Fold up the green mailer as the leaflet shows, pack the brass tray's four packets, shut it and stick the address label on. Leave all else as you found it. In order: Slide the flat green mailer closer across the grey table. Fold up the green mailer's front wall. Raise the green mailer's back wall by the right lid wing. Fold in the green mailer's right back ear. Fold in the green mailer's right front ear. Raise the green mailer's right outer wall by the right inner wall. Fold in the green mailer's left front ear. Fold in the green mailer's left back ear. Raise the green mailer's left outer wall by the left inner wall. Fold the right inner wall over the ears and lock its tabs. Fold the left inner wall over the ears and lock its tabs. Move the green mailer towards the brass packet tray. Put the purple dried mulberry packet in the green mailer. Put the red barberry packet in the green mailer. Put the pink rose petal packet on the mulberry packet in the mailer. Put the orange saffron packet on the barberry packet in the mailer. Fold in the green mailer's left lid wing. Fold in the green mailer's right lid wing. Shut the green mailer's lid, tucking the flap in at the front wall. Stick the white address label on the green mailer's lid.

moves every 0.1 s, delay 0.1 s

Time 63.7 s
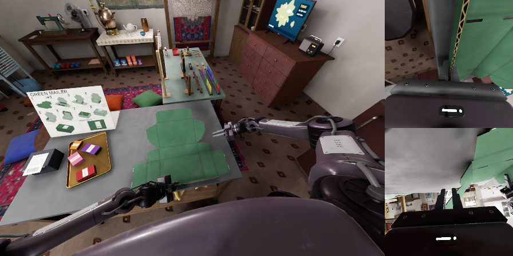C552 R535669367417555505491496400014e602577305 L482679296543581540482464591003e391600231 E485552

R504513504e497493506
hold
hold
hold
R494515496500501497486
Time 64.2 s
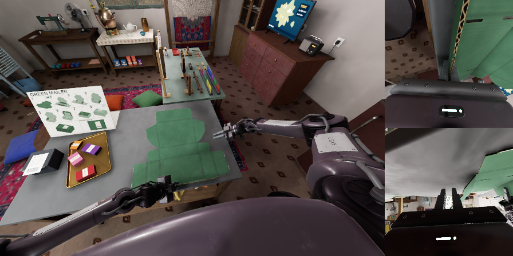C552 R536672368419559505493500400014e601576307 L482679296543581540482464591003e391600231 E485552

R486526491499501494500
R477523489499500495500
R474512488500500497500
R483500480500500497500
R494490472
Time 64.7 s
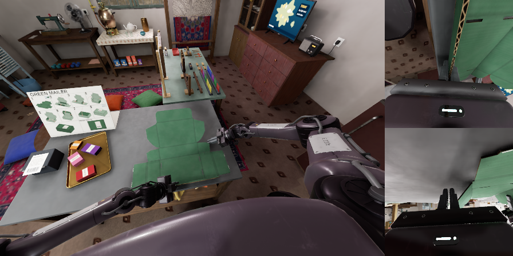C552 R526679360424565505493500400000e600577307 L482679296543581540482464592003e392600230 E485552

R498486469500500498500
R493486468
R484485474499496499500
R475487480499492500500
R468492486500487501500e486494515
